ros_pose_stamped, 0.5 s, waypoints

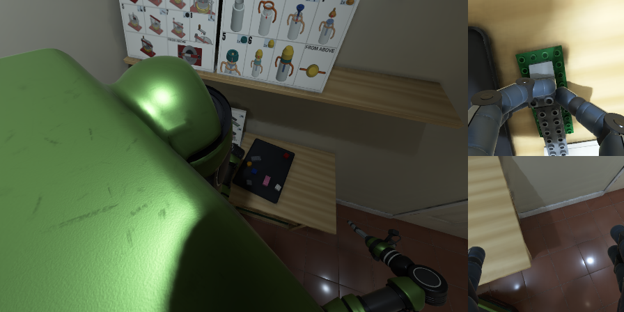R 596 -202 1054, 62 19 -76, 43 -90 13, 126, tips 0 -75 146, 12 74 147, -12 74 147. L 265 474 916, 1 0 -100, -40 92 0, 11, tips 0 17 144, 12 1 139, -12 -23 147. Base. Head 58 59. Camera 66 56 1806, 27 44 -86, 85 -53 0
right_pose: {position: {x: 0.5964, y: -0.2017, z: 1.0545}, orientation: {x: -0.910, y: -0.228, z: -0.345, w: 0.018}}
right_gripper: {position: 0.1261}
right_thumb: {thumb_x: 0.0000, thumb_y: -0.0749, thumb_z: 0.1456}
right_index: {index_x: 0.0115, index_y: 0.0737, index_z: 0.1467}
right_middle: {middle_x: -0.0115, middle_y: 0.0737, middle_z: 0.1467}
left_pose: {position: {x: 0.2649, y: 0.4743, z: 0.9158}, orientation: {x: -0.203, y: 0.979, z: -0.001, w: 0.003}}
left_gripper: {position: 0.0111}
left_thumb: {thumb_x: 0.0000, thumb_y: 0.0168, thumb_z: 0.1436}
left_index: {index_x: 0.0115, index_y: 0.0006, index_z: 0.1388}
left_middle: {middle_x: -0.0115, middle_y: -0.0234, middle_z: 0.1467}
base: {forward: 0.0000, left: 0.0000, turn_left: 0.000}
head: {pan: 1.017, tilt: 1.033}

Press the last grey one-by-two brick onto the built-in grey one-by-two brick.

right_pose: {position: {x: 0.5971, y: -0.2015, z: 1.0544}, orientation: {x: -0.910, y: -0.228, z: -0.345, w: 0.018}}
left_pose: {position: {x: 0.2645, y: 0.4744, z: 0.9065}, orientation: {x: -0.203, y: 0.979, z: -0.022, w: 0.006}}
left_gripper: {position: 0.0000}
left_thumb: {thumb_x: 0.0000, thumb_y: -0.0073, thumb_z: 0.1316}
left_index: {index_x: 0.0115, index_y: 0.0006, index_z: 0.1396}
left_middle: {middle_x: -0.0115, middle_y: 0.0036, middle_z: 0.1366}
base: {forward: 0.0001, left: 0.0000, turn_left: 0.000}
